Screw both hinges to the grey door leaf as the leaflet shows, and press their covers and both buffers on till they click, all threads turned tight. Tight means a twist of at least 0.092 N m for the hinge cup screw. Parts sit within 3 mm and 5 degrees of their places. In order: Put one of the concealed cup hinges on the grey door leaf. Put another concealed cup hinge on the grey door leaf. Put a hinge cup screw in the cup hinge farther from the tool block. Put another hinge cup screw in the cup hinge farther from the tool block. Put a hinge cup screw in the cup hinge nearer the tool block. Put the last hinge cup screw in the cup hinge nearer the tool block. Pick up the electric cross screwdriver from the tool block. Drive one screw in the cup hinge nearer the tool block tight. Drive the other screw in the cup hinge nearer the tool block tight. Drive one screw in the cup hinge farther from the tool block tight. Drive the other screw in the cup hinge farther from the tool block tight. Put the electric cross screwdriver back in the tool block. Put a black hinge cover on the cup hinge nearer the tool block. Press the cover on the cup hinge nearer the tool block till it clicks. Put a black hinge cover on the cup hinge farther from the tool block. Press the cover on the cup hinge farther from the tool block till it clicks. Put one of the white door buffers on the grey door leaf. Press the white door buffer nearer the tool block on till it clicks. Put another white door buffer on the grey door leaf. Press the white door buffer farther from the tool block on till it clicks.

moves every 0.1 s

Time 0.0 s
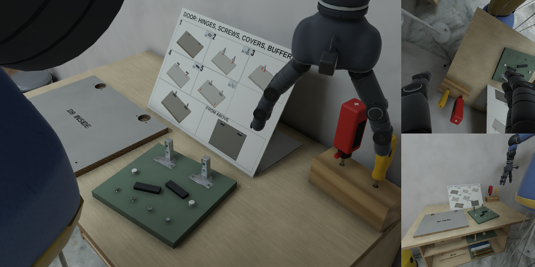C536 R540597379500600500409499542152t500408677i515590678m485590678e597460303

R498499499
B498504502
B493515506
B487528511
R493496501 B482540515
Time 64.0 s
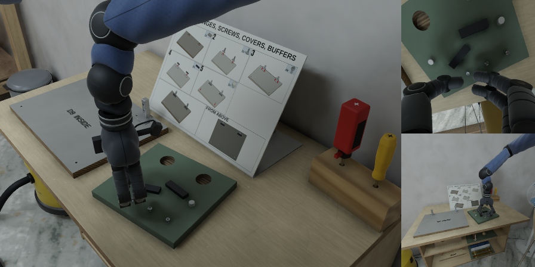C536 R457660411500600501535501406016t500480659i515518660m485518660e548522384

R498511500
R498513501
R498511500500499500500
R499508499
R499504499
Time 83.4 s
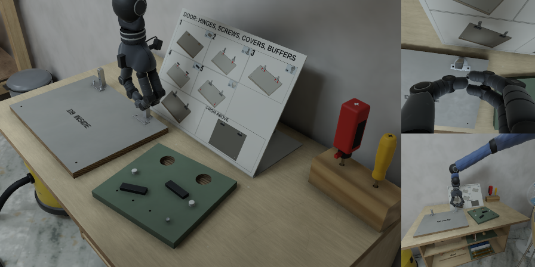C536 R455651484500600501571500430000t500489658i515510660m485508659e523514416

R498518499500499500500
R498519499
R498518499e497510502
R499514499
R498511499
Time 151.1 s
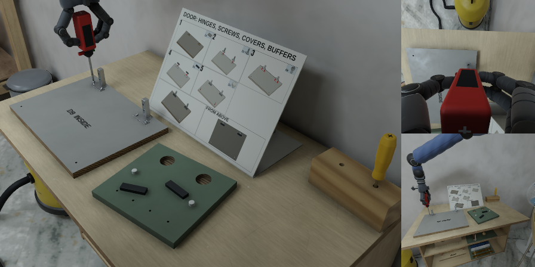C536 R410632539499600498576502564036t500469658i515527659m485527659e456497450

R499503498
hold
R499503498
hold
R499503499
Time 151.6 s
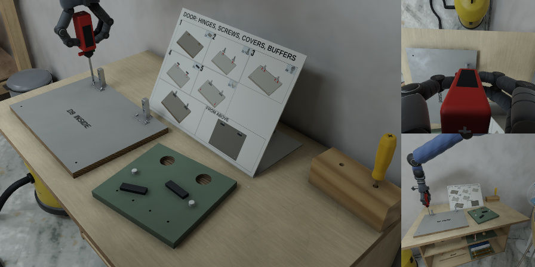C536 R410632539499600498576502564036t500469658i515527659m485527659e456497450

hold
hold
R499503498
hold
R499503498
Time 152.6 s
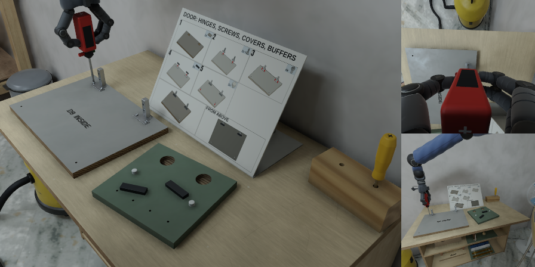C536 R410633539498600498576502564036t500469658i515527659m485527659e456498451

R499503498
hold
hold
hold
R498503499
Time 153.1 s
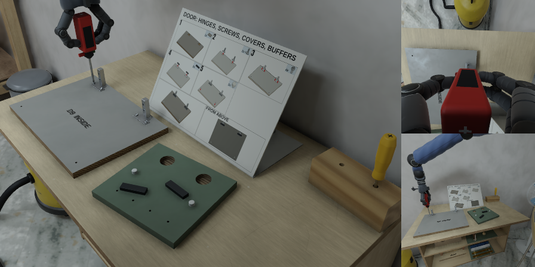C536 R410633539498600499576502564036t500469658i515527660m485527659e456498451

hold
R499503498
hold
R499503498
hold
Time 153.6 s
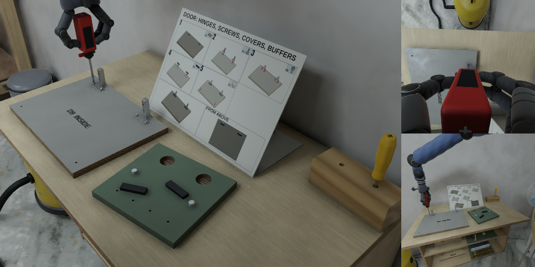C536 R410633539498600499576502564036t500469658i515527660m485527659e456498451

hold
R499503498
hold
hold
hold
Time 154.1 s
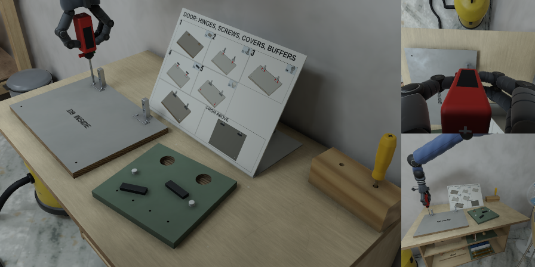C536 R410634539498600499576502564036t500469658i515527660m485527659e456498451

R499503498
hold
hold
R498502499
hold
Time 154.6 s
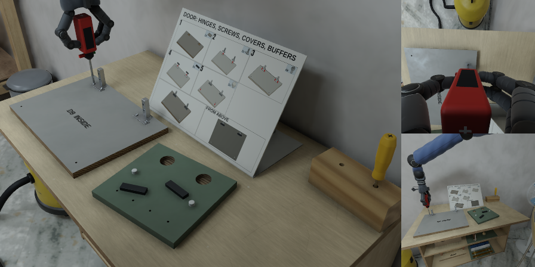C536 R410634539499600499576502565036t500469658i515527660m485527659e456499451

hold
R499503498
hold
hold
hold
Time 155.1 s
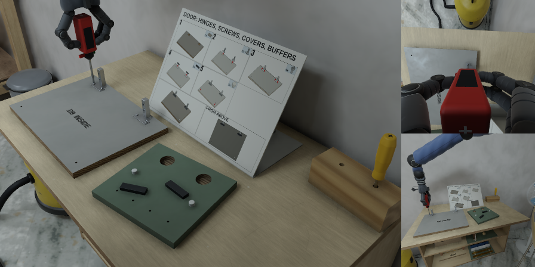C536 R410634539499600499576502565036t500469658i515527660m485528659e456498451

hold
hold
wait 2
R499501499
R499499499500500500500
R499499499500497500500
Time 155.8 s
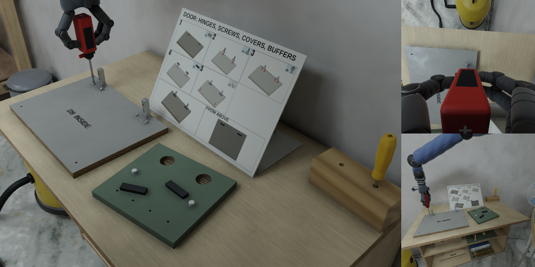C536 R410634539498600499574502567036t500469658i515527660m485528659e456498451

R499499500500495500500
R499495500500496500500
R499489499
R499482499
R498479498500501500500
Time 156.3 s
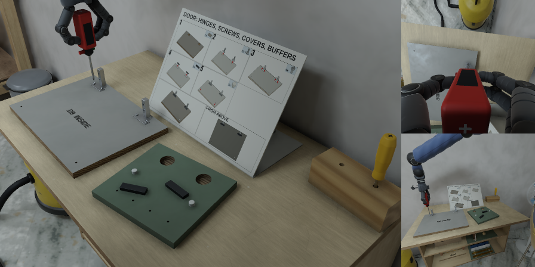C536 R410630539498600498571502571036t500469658i515527660m485528659e456495450

R498484494500504500500
R499492490500508499500
R500497485500513499500
R500497481500516500500
R500497478499518501500
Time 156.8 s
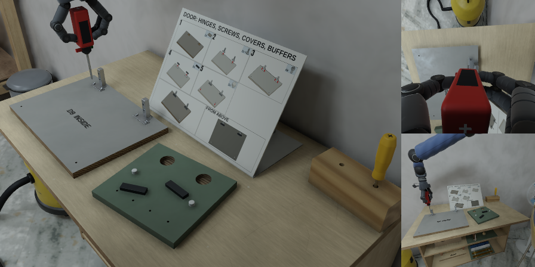C536 R411627533498600499584502555036t500469658i515527660m485528659e463492448

R499497476499519501500
R500497476499519500500
R500497477500519500500t500516492i500487494m500487495
R501497478500520500500
R503497478499520500500
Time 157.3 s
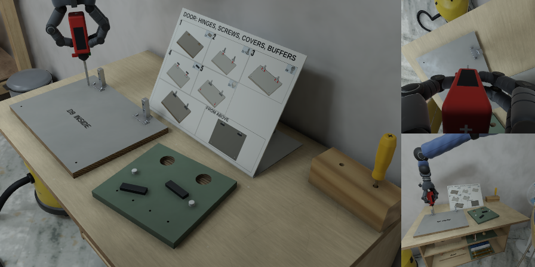C536 R412626521498600500598502521036t500469658i515527660m485528660e476494444

R505496480499519500500
R507496481500519500500
R509497481500519500500
R510497482499519500500
R511497483499519500500
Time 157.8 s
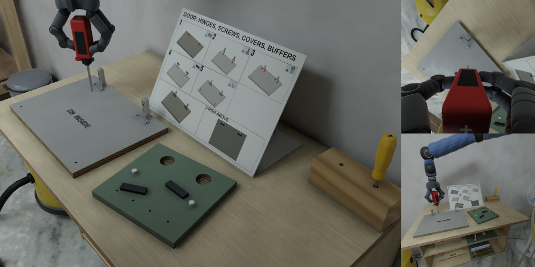C536 R417625512498600500599502486036t500469658i515527660m485528660e488496439

R513497484500520500500
R514497485500520500500
R516496486500519500500e518504490
R517496485499519500500e517503490
R517496486499519500500
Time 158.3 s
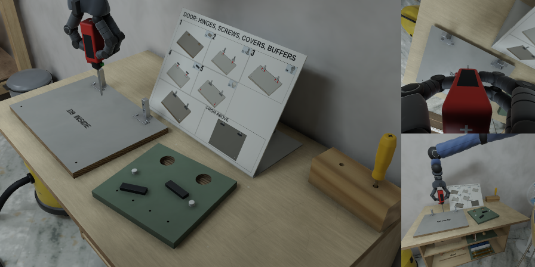C536 R426624504498600501588502452036t500469658i515527660m485528660e499498433

R517497486500519499500
R516496486500519499500
R516496486500519500500
R517497486500520500500
R517497485499520500500
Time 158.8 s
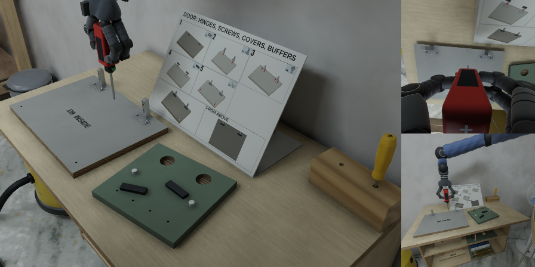C536 R436623497498600502565502424036t500469658i515527660m485528660e510500426

R516496486499519500500
R516496486500519500500
R517497486500519499500e513493488
R517497486500519499500e510485489
R516495487500519500500e511489488
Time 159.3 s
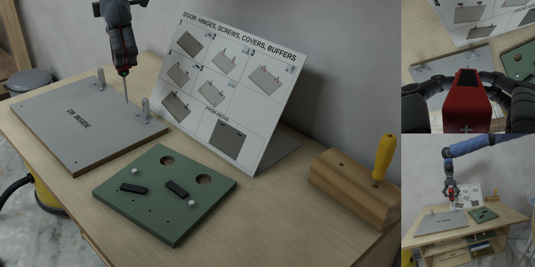C536 R446623491499600502535502406036t500469658i515527660m485528660e518498419

R516496486500519500500
R517496486500520500500
R517497485499520500500
R517496486499519500500
R516496486500519500500
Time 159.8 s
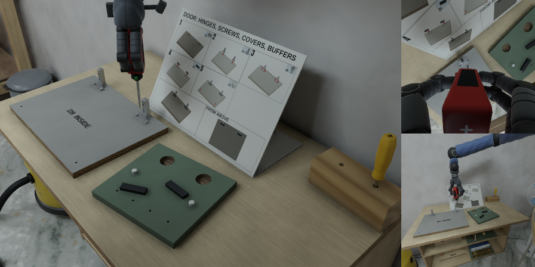C536 R455622484499600502500502400036t500469658i515527660m485528660e527499411

R516496486500519499500
R516496486500519499500e512497486
R516496486500519500500e509487487
R517496486500519500500e509486486
R517496486499519500500
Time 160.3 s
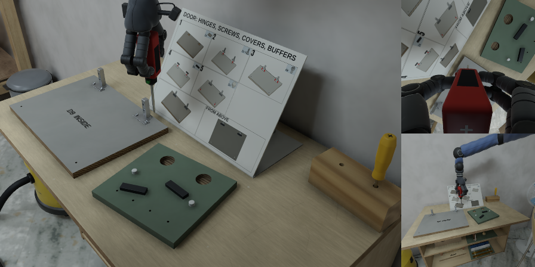C536 R465621477500600502465502406036t500469658i515527660m485528660e533495403

R517496486499520500500
R517496486500520500500
R517497486500519500500
R516496486500519499500
R516496486500519499500
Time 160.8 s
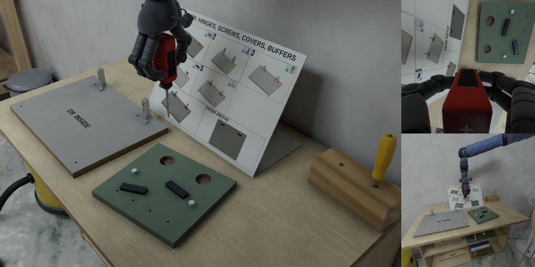C536 R475620470501600502434502425036t500469658i515527660m485528660e541497394

R516496486500519500500e512503482
R516496486500519500500e512501481
R517496486500520500500e510500483
R517496486499520500500e508490484
R517496486500519500500t500516493i500486493m500487495e506487485
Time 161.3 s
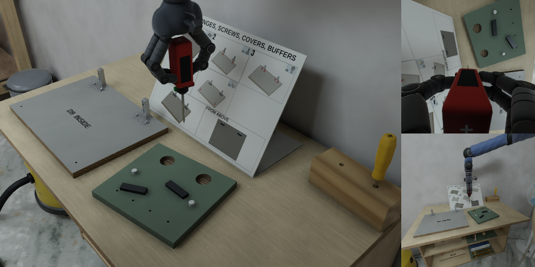C536 R484619463501600501412501453036t500469658i515527660m485528660e546495385

R516496486500519499500
R515496487500518499500
R509497492500511500500
R503497496500504500500
R499497499
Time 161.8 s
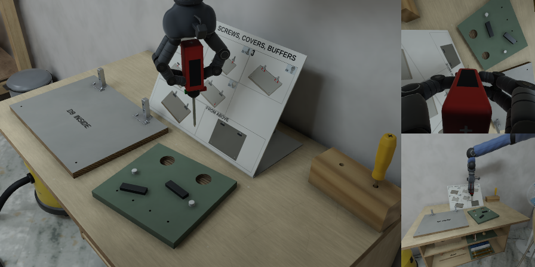C536 R490619459501600501404502472036t500469658i515527660m485528660e550494378

hold
hold
hold
R506497494500508500500
R513496488500516500500
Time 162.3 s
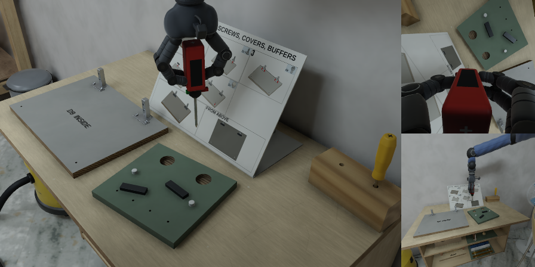C536 R492619458502600501402502479036t500469658i515527660m485528660e550495377

R517496485500520500500
R517496486500520500500e508503482
R517496486500519500500e508502481
R516496487500519499500e509503480
R516496486500519499500e508505481
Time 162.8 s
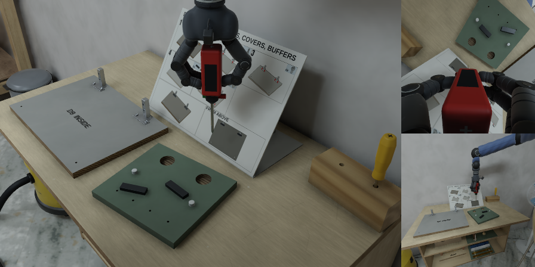C536 R502618451502600500401502515036t500469658i515527660m485528660e555496367

R517496486500520500500e508504479
R517496486500520500500e507504480
R517496486500519500500e507505480
R516496486500519500500e506503481
R516496486500519500500
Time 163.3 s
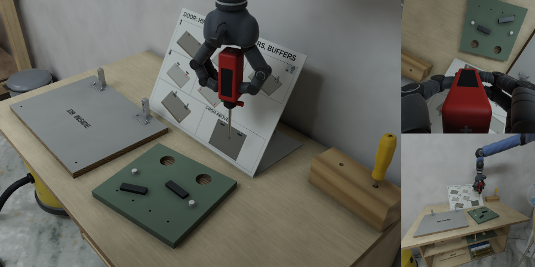C536 R512617444501600500413501549036t500469658i515527660m485528660e559497356

R516496486500519499500e505502482
R517496486499519499500e503492485
R516496486499520500500e503492484
R516495486500520500500e504499481
R517496486500519500500e505503479
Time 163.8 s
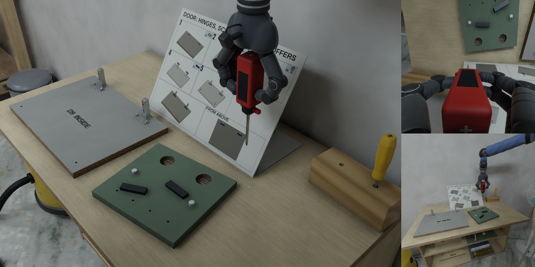C536 R521616437501600499436502576036t500469658i515527660m485528660e562495346

R517496486500519499500
R517496486500519499500
R516496486500519500500
R516496486500520500500
R516496487500520499500
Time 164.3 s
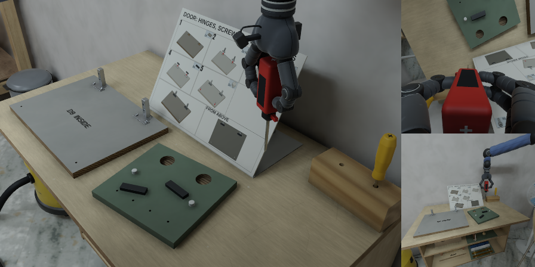C536 R531616431501600499467502594036t500469658i515527660m485528660e564498335

R517496488500519499500
R518496489500519500500e502504484
R518496490500519500500e501502487
R518496492500519500500e501501488
R519496493500519499500
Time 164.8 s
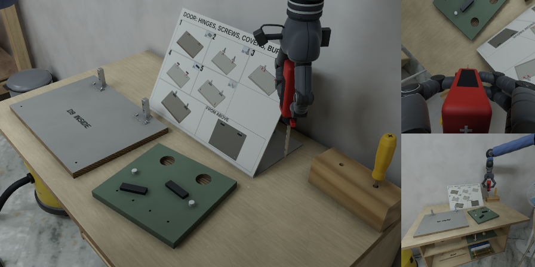C536 R541615426500600498501502600036t500469658i515527660m485528660e565499327

R519495495500520499500
R519495496500520500500
R520495497500519500500
R520496497500519499500
R520496498500519499500
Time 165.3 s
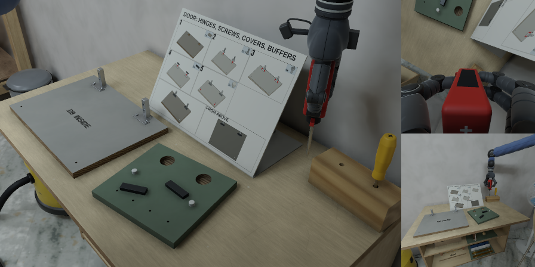C536 R553614425500600498537502593036t500469658i515527660m485528660e566501323

R520496499500519500500
R521496500500519500500
R521496501500520499500e500499501
R521496501500520499500
R520495501500519499500
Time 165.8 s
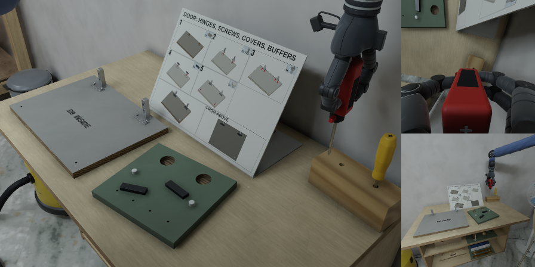C536 R565613425499600498567502574036t500469658i515527660m485528660e566501322

R519496499500517499500
R515496500500515499500
R511498500500511500500
R506502500500507500500
R502505499501503499500
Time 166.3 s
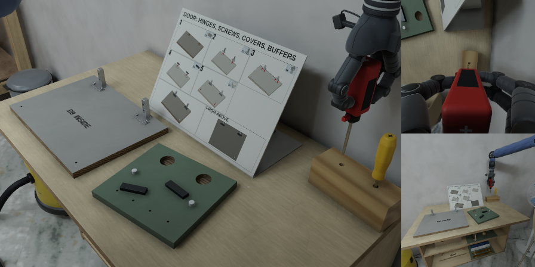C536 R571614426498600498581503558036t500469658i515527660m485528660e566502322

R499504499
R498501499
R498498499500500500500
hold
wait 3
R499503499
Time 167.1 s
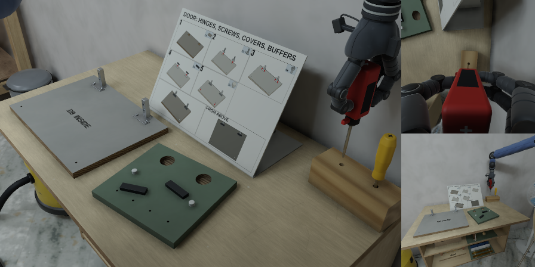C536 R572616426499600499581502558036t500469658i515527660m485528660e566503322

R499508500501500499500
R499510500e500502503
R498508500
R498506499
R498504499
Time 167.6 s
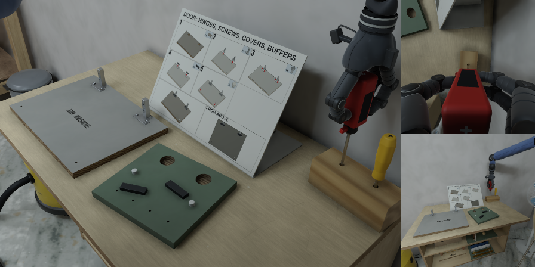C536 R572621426499600499581501558036t500469658i515527660m485528660e566504322

hold
R498499500
hold
hold
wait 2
R499502499
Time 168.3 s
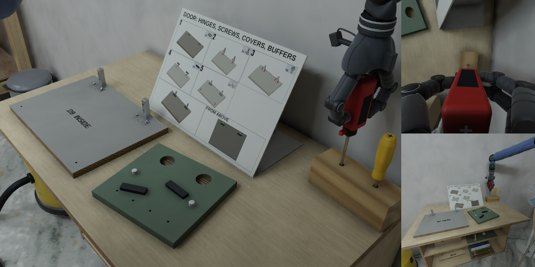C536 R572622426499600500581501558036t500469658i515527660m485528660e566505322

R499509499
R498517499
R498520499
R498520499
R499517499
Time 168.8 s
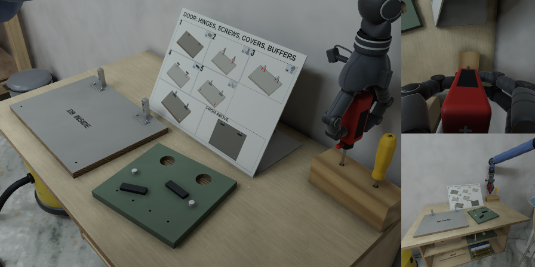C536 R572632426499600499581501558036t500469658i515527660m485528660e566508325

R499512499e500502505
R498507499
R498502499
hold
R499498499
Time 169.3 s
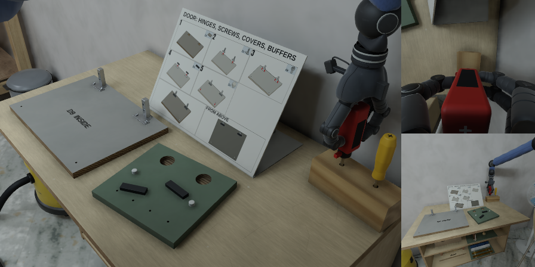C536 R571637426499600500581501558036t500469658i515527660m485528660e566509326

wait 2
Rt500512495i500489495m500490497
Rt500504498i500496498m500496499
Rt500499500i500501500m500501500
Rt500498500i500502500m500502500
Rt500497500i500503500m500503500
Rt500496500i500504500m500504500
Rt500493507i500511509m500511509
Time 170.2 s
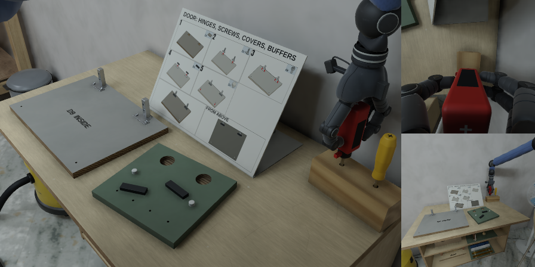C536 R572637426499600500581501558045t500464659i515532660m485532660e566509326

Rt500492509
Rt500495508
Rt500497504m500501502
Rt500500501
Rt500498501
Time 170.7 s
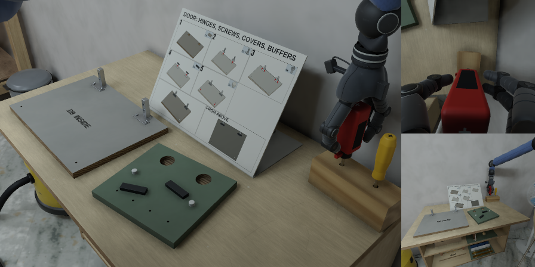C536 R572637426499600500581501558061t500458668i515541669m485541669e566509326

Rt500501499
R499492500
R499484499
R498471499
R498461499
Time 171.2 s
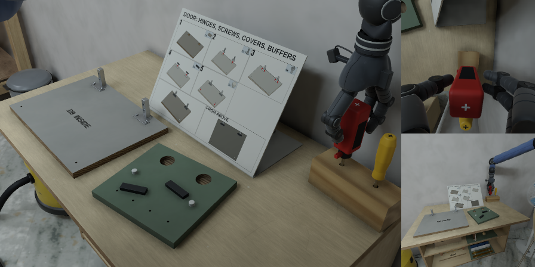C536 R572629426499600500581500558060t500458667i515541669m485540669e566507324

R498454500
R498452500t500502498i500495494m500496494e499486497
R498451500t500511491i500488491m500488491e499486497
R498453499i500488492m500489492e499487498
R497461499499498500500t500508494i500490496m500490496e498483502
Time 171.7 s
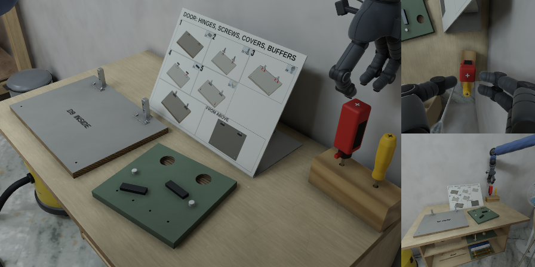C536 R572605426500600501581500558039t500468659i515530661m485530661e566501319

R493472499499496500500i500494499m500494499e498483503
R488487498499493500500t500502500i500496500m500495500e499492502
R483500497499489500500t500503500e500499502
R478510495499484500500t500504500m500499500e500502502
R474513495500482500500
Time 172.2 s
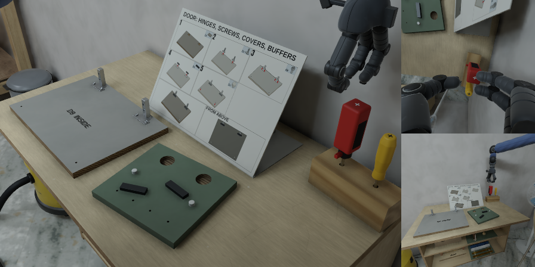C536 R564603424500600499568500573029t500473658i515525660m485524660e566496319

R472514495500481500500
R472514495500481501500
R472514495500480501500
R472515494500480501500
R472515494500480500500
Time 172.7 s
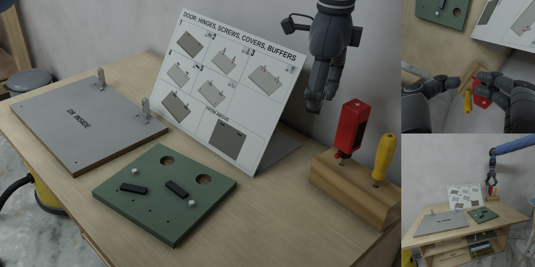C536 R550612421500600499538501593028t500474658i515525660m485524660e566499319

R472514495501481500500e500502502
R472514495501481501500
R472514495500481501500
R472515494500480501500
R472515495500480500500
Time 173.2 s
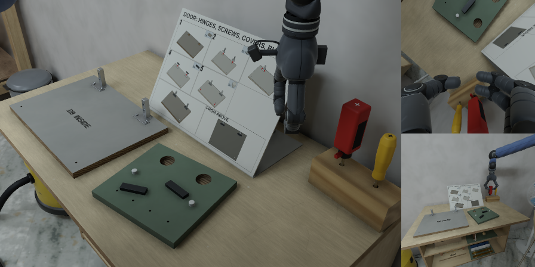C536 R536620419500600500502500600028t500474658i515525660m485524660e566500321

R472514495500480500500
R471514495500481501500
R472514495501481501500
R472514494501481501500
R472515494500480500500
